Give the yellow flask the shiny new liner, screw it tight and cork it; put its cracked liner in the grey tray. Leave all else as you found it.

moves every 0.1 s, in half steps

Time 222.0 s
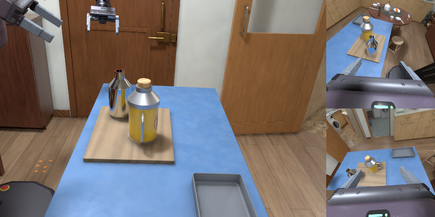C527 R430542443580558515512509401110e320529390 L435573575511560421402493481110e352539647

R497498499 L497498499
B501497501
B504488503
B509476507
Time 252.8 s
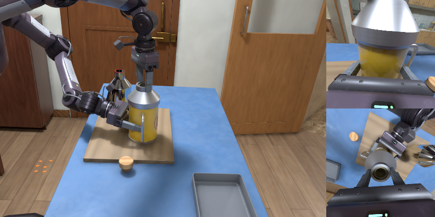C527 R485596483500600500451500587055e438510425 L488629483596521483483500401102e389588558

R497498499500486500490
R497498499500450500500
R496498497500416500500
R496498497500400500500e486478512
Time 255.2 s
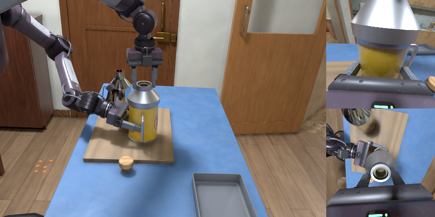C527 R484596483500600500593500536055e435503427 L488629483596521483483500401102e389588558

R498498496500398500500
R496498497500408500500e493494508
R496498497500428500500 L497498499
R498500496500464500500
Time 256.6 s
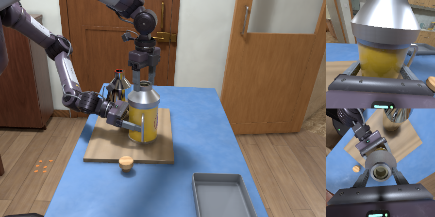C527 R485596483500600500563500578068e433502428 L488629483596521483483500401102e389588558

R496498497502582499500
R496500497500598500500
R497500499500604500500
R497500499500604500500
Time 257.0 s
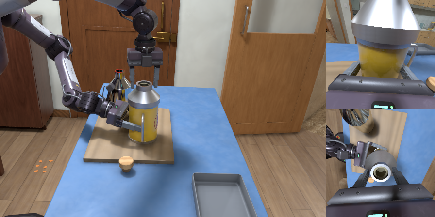C527 R485596483500600500599500513068e436506426 L488629483596521483483500401102e389588558

R496498497500604500500
R496498497500606500500e507520501
R496498497500606500500e504512503
R496500497500604500500e503510505
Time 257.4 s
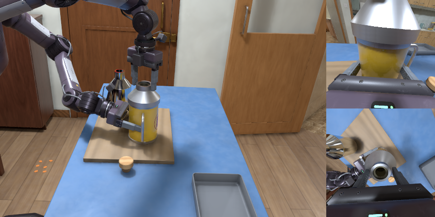C527 R485596483500600500577500437068e438510425 L488629483596521483483500401102e389588558

R496500497500604500500e499504507
R497498499500606500500e498500508
R497496499500606500500e499504507
R496498497500604500500e500506504
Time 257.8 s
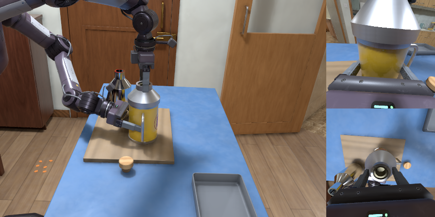C527 R485596483500600500507500400068e438510425 L488629483596521483483500401102e389588558

R496500497500606500500e500504504
R496498497500606500500e499502507
R496498497500606500500e499504507
R497500499500604500500e499506507
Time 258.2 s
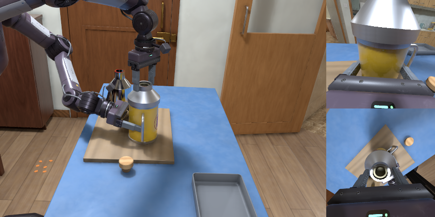C527 R485596483500600500432500426068e438510425 L488629483596521483483500401102e389588558

R497498499500604500500e499504507
R496498497500606500500e498502505
R496498497500606500500e500504504
R498500496500606500500e501506506
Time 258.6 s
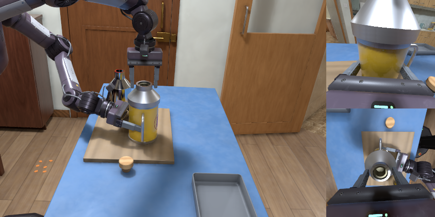C527 R485596483500600500400500499068e438510425 L488629483596521483483500401102e389588558

R498500496501606502500e501506506
R496498497501606502500e500506504
R496498497500606500500e501506506
R496498497500604500500e500504509
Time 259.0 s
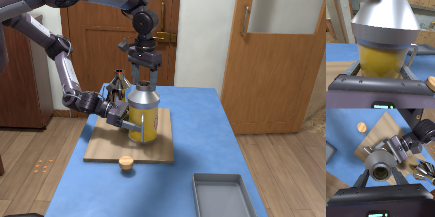C527 R485596483500600500431500572068e438510425 L488629483596521483483500401102e389588558

R497498499500600500500
R497498499500592500500e501508506
R498500496500570500500
R496500497500536500500
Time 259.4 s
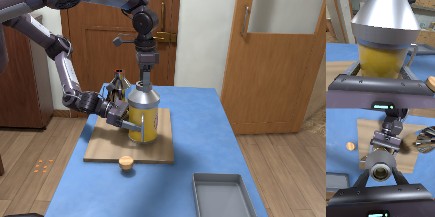C527 R485596483500600500484500599068e439511425 L488629483596521483483500401102e389588558

R496500497
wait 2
R496498497500498500460
R496498497500500500460
R496498497500500500460
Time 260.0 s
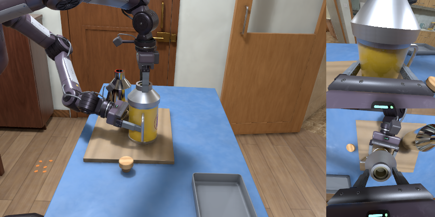C527 R485596483500600500485500599068e439512425 L488629483596521483483500401102e389588558

hold
R497500499500500500460
R498500496500500500490
R498500496502486499490
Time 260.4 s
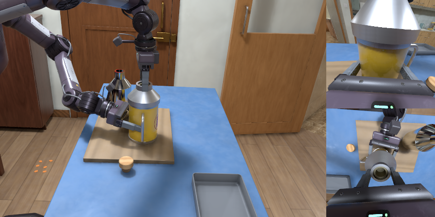C527 R484596483500600500485500599055e439512425 L488629483596521483483500401102e389588558

R496500497502450499490e493486508
R497500499500420500500
R497500499499404498500
R497498499502398499500
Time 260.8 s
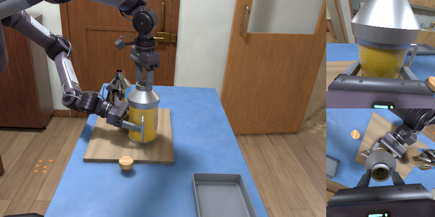C527 R484596483500600500436500577055e437508426 L488629483596521483483500401102e389588558

R497498499502396499500
R497498499502396499500
R497498499500396500500e495496507
R497498499500396500500e500504504
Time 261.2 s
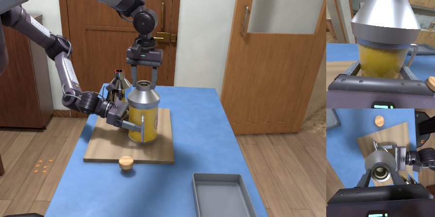C527 R485595483500600500400500508055e435504427 L488629483596521483483500401102e389588558

R496498497500398500500
R496498497502398499500e500502504
R497498499502396499500e504510503
R497500499500396500500e503510505
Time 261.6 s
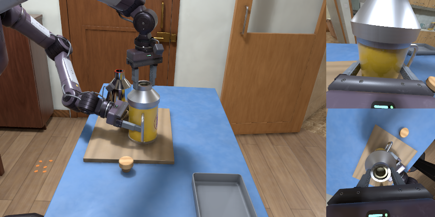C527 R485595483500600500425500434055e435504427 L488629483596521483483500401102e389588558

R497498499502396499500e502506504
R495498498502396499500e501504502
R495498498502396499500e500502504
R496498497502396499500e502502504
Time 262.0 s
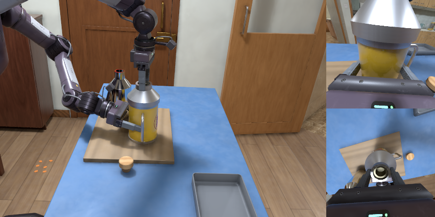C527 R485595483500600500494500400055e434503427 L487629483596521483483500401102e389588558

R496500497502396499500e505506504
R497500499500396500500e502506504
R497500499500396500500e502508504
R496500497503396501500e503506501
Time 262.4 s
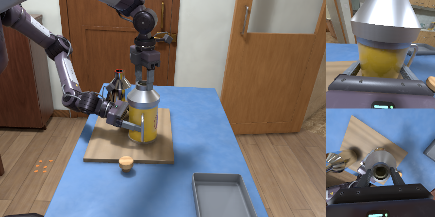C527 R485595483500600500568500427055e434503427 L488629483596521483483500401102e389588558

R496498497503396501500e503506501
R496498497500396500500e500504504
R496498497500398500500e500502504
R496498497500396500500e500502504
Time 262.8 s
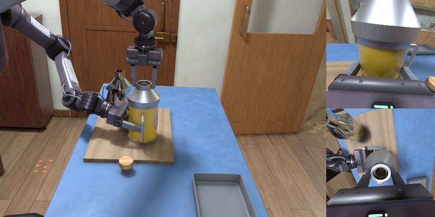C527 R485595483500600500600500497055e434503427 L488629483596521483483500401102e389588558

R496498497500396500500e502506504
R498498496500400500500
R498498496500412500500
R496498497500432500500
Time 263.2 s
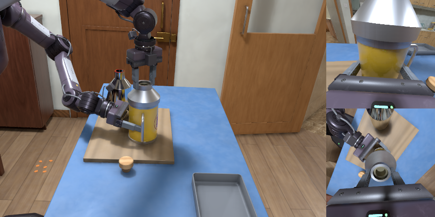C527 R484595483500600500575500566055e433501428 L488629483596521483483500401102e389588558

R496494497500466500500
R498492496
R498496496500500500500
hold
